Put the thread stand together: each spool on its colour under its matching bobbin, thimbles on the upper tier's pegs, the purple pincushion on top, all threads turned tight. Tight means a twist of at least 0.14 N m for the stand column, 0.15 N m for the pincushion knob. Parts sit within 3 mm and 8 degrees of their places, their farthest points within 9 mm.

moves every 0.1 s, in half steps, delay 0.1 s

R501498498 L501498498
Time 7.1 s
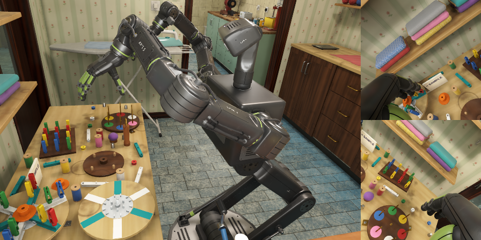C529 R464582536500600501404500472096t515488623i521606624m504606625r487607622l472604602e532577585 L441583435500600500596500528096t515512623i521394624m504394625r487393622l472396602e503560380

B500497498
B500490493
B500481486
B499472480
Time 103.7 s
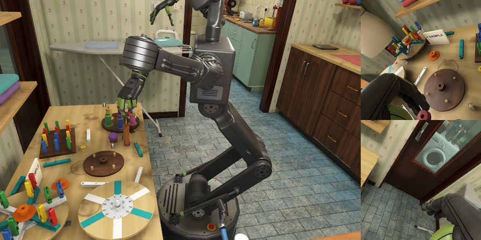C529 R476559637500600501400500508096t515488623i521606624m504606625r487607622l472604602e557555659 L451621478500600499551501586013t515466624i523439625m506437625r490458556l478458551e471549428

L472512588503536499500e457494568
L472512586503536499500e464496568
L472512586502536501500e467502565
L472512586502536501500e471506566
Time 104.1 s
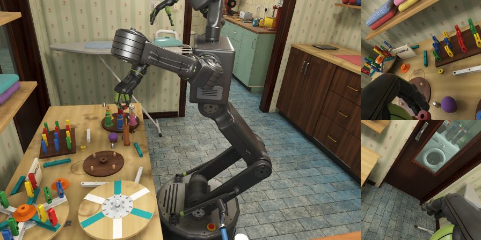C529 R476560637500600501400500508096t515488623i521606624m504606625r487607622l472604602e557555659 L443624501500600500575500566013t515466624i523439625m506437625r490458556l478458551e459548448

L470510585502536501500
L470510585502536501500
L470512585502536501500
L474512582502536501500
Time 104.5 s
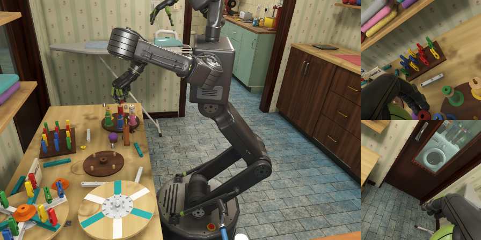C529 R476560637500600501400500508096t515488623i521606624m504606625r487607622l472604602e557554659 L437626518500600500589500546013t515466624i523439625m506437625r490458556l478458551e455550458

L475510578502536501500
L479508560501536503500
L485508543501534503500
L489508532502524501500
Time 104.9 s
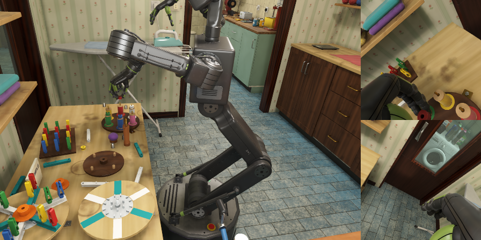C529 R476560637500600500400500508096t515488623i521606624m504606625r487607622l472604602e557554659 L432629535500600500599500517013t515466624i523439625m506437625r490458556l478458551e452554468

L490510528500516500500
L489516530t500491497
L490524535
L492528529502500501500
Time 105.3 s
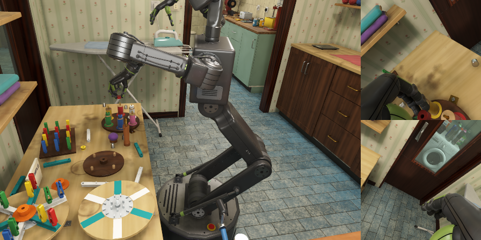C529 R476560637500600501400500508096t515488623i521606624m504606625r487607622l472604602e557554659 L429633543500600499600500510013t515466624i523439625m506438625r490458556l478458551e450558474

L495530515
L499518504
L501506498
hold
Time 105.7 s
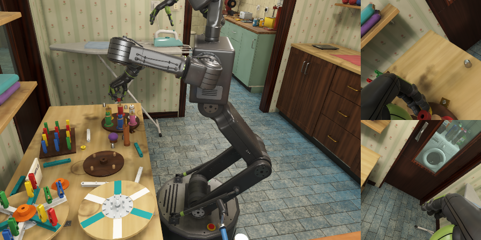C529 R476560637500600500400500508096t515488623i521606624m504606625r487607622l472604602e557554659 L428638545500600500600500510013t515466624i523439625m506438625r490458556l478458551e449561476

hold
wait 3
L501496496
hold
hold
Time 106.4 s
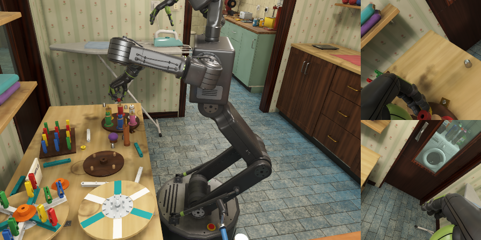C529 R476560637500600500400500508096t515488623i521606624m504606625r487607622l472604602e557554659 L428638545500600500600500510013t515466624i523439625m506438625r490458556l478458551e449561476

hold
L506504500
L510510501
L508516501
L503518499
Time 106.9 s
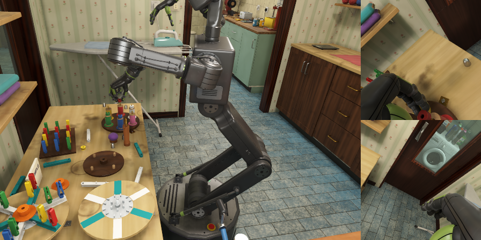C529 R476560637500600500400500508096t515488623i521606624m504606625r487607622l472604602e557554659 L429639545500600500600500510013t515466624i523439625m506438625r490458556l478458551e449562477

L501518498
L501518498t499493498i500503499m500505498
L501512498t500498500i500501500m500502500
Lt500501500i500499500m500499500
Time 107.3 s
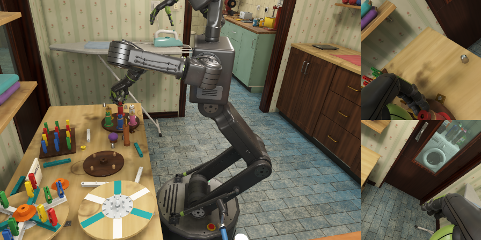C529 R476560637500600500400500508096t515488623i521606624m504606625r487607622l472604602e557554659 L429644545500600500599500510013t514467624i523440625m506438625r490458556l478458551e448565478

Lt500503500i500496500m500497500
L503498499t500504500i500494500m500495500
Lt500509500i500492500m500492500r500500503l501502502
Lt501507500m500495500r500501504l500501503
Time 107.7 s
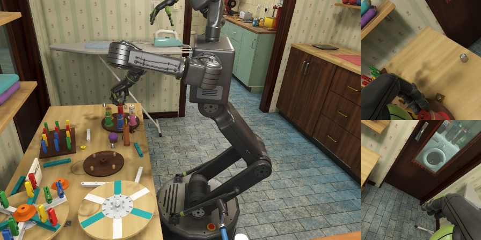C529 R476560637500600500400500508096t515488623i521606624m504606625r487607622l472604602e557554659 L429644545500600500599500510019t514469624i523436625m506435625r490458556l478458551e448565478

Lr500500505l500501504
Lr500500504l500501503
L501496498r500500504l501503504
L501484492r500500502l501502503e503484497
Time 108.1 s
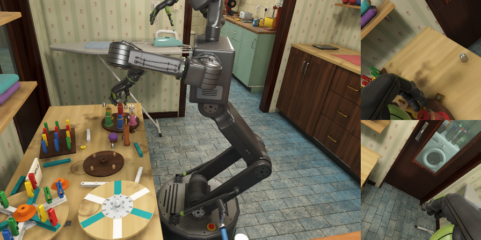C529 R476560637500600500400500508096t515488623i521606624m504606625r487607622l472604602e557554659 L429644545500600500600500510031t515476624i523430625m506430625r490458562l478460555e448565478

L500468481r500500502l501501504
L501462456m501500500r500500502l500500502
L502464429500498500500
L501474411500488500500r500501501l500499501e514476429
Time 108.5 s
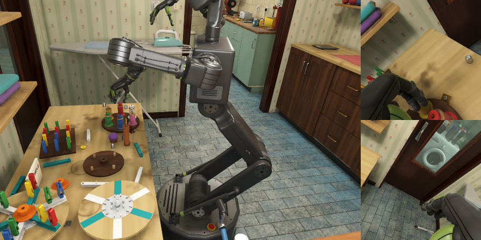C529 R476560637500600500400500508096t515488623i521606624m504606625r487607622l472604602e557554659 L429638539500600500599500510031t515476624i523430625m506430625r490458565l479462559e450559468

L502484403500480500500e517484427
L501488399500480500500r500501501e523488423
L500490396500482500500e530490415
L501490394498484499500e536492415
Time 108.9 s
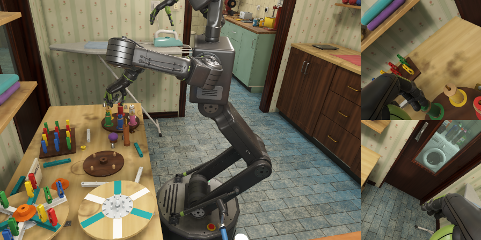C529 R476560637500600500400500508096t515488623i521606624m504606625r487607622l472604602e557554659 L429634517499600500597501523031t515476624i523430625m507430625r490459566l479461560e455556450

L502490392498484499500e543496413
L502490392500484500500e551502410
L502492392500486500500e558506412
L501492394500486500500e565508417
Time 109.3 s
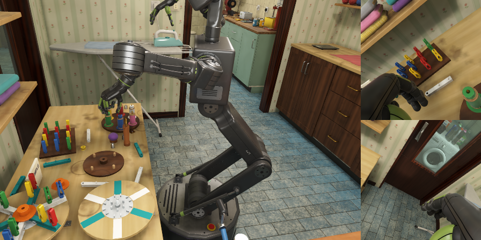C529 R476559637500600500400500508096t515488623i521606624m504606625r487607622l472604602e557555659 L430632494499600501594501535031t515476624i523430625m507430625r490459566l479461560e467556429

L501490394500484500500
L501490394498484499500
L501492394498486499500e581538426
L501492394500486500500e584544436
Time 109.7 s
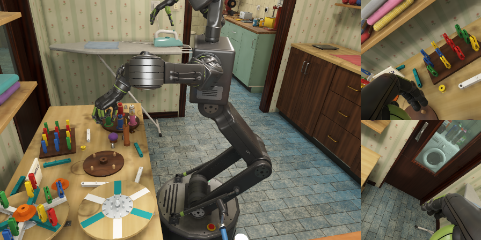C529 R476559637500600500400500508096t515488623i521606624m504606625r487607622l472604602e557555659 L430631473500600500590500544031t515476624i523430625m507430625r490459566l479461560e479559416

L501492394500484500500
L501490394500484500500
L501490394498484499500
L500490396498486499500
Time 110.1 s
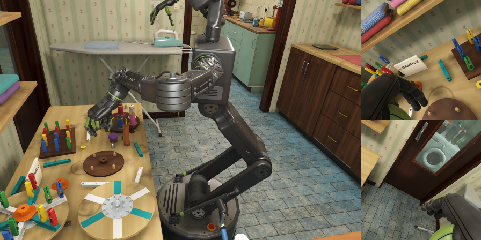C529 R476559637500600501400500508096t515488623i521606624m504606625r487607622l472604602e557555659 L430629447500600501583500555031t515476624i523430625m507430625r490459566l479461560e503571402

L500490396500486500500
L500492396500484500500
L498490396497484501500
L498490396497486501500
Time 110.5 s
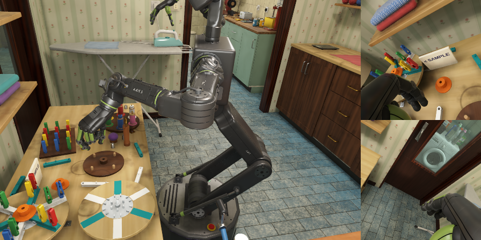C529 R477559636500600501400500508096t515488623i521606624m504606625r487607622l472604602e557555659 L431627424500600501576500565031t515476624i523430625m507430625r490459566l479461560e516578398

L500492396500486500500
L500492396500484500500
L500490396498484499500
L498490396497484501500
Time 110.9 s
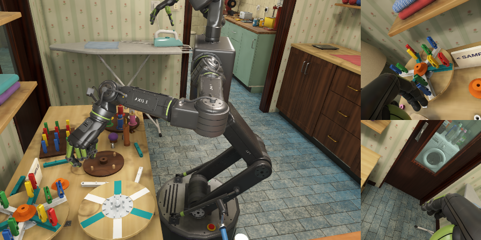C529 R477559636500600501400500508096t515488623i521606624m504606625r487607622l472604602e557555659 L431626403500600501570499572031t515476624i523430625m507430625r490459566l479461560e521581398

L500490396499484502500
L500490396500486500500
L500492398498484499500
L498498402497480501500
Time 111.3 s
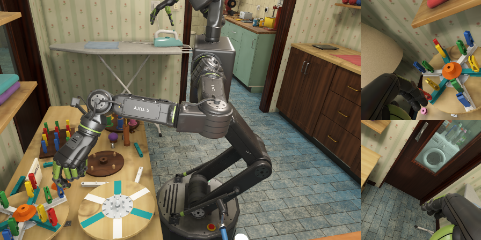C529 R477559636500600501400500508096t515488623i521606624m504606625r487607622l472604602e557555659 L431624377500600501560499580031t515476624i523430625m507430625r490459566l479461560e522580398

L499508406499478502500
L498530421500480500500
L498552440498484499500
L497570465498484499500
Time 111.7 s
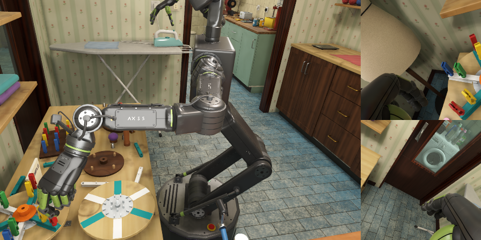C529 R477559636500600501400500508096t515488623i521606624m504606625r487607622l472604602e557555659 L431627359500600501548499588031t515476624i523430625m507430625r490459566l479461560e518579398

L499582485497484501500
L499584496497484501500
L499578502500484500500
L499562504500488500500
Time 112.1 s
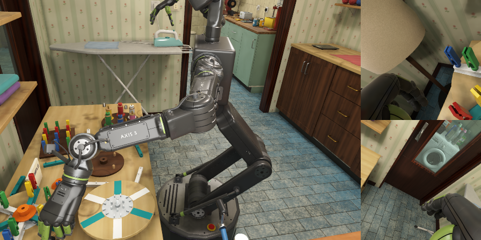C529 R476559636500600501400500508096t515488623i521606624m504606625r487607622l472604602e557555659 L431644353500600500537500593031t515476624i523430625m507430625r490459566l479461560e512578399

L499542504500492500500
L499520502
hold
hold
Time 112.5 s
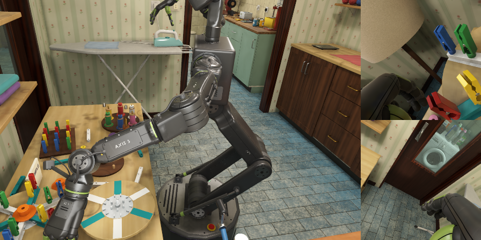C529 R476559636500600501400500508096t515488623i521606624m504606625r487607622l472604602e557555659 L431654353500600500531500595031t515476624i523430625m507430625r490459566l479461560e507579400

hold
L499498502
hold
L499500504
L498498506
L499498504
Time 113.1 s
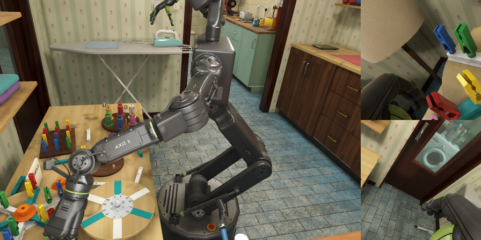C529 R476559636500600501400500508096t515488623i521606624m504606625r487607622l472604602e557555659 L431655354500600500531500595031t515476624i523430625m507430625r490459566l479461560e507579400

hold
hold
L500516500
L500534500t500494500i500505500m500505500
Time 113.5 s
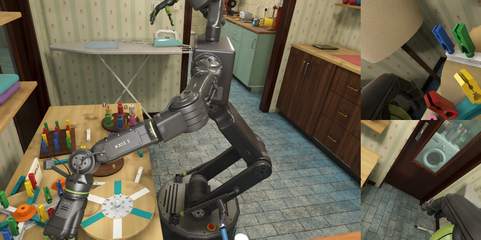C529 R476559636500600501400500508096t515488623i521606624m504606625r487607622l472604602e557555659 L431655354500600500531500595031t515476624i523430625m507430625r490459566l479461560e507579400

L500534500t500490500i500510500
L499524502t500495500m500505500
L499512502t500496500i500504500m500505500
Lt500501500i500499500m500505500
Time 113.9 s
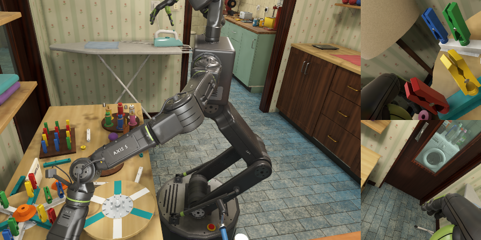C529 R476559636500600501400500508096t515488623i521606624m504606625r487607622l472604602e557555659 L431662354500600500531500595017t515469624i523439625m507435625r490459566l479461560e503580401

Lt500497499i500501500m500501499l500500499
Lt501493498i500504499m499502498r500500498l500500498
Lt501489497i499506499m499503498r500500497l501500497
Lm499504499
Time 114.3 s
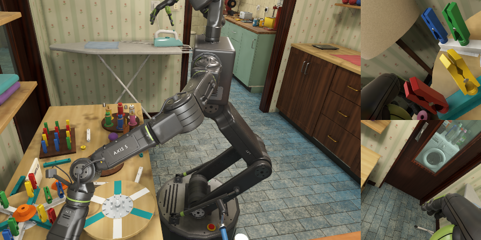C529 R477559636500600501400500508096t515488623i521606624m504606625r487607622l472604602e557555659 L431662354500600500531500595013t515467624i524440625m506437624r490459564l479461558e503580401

L500498500m500505499r500500497l501499497
L502484501t500492498r500500497
L502464501t500493499l500500498
L500436500t500495499i500503499m500504499r500500497l500500498
